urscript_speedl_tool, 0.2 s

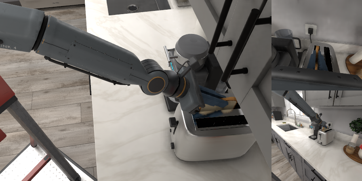R 269 645 427, 84 53 8, 10 -1 -100, 9. Camera 862, 0 81 59, 100 0 0

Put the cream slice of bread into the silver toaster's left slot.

speedl(in_tool([-0.001, -0.002, 0.001, 0.00, 0.00, 0.00]), a=5)
rq_move(179)
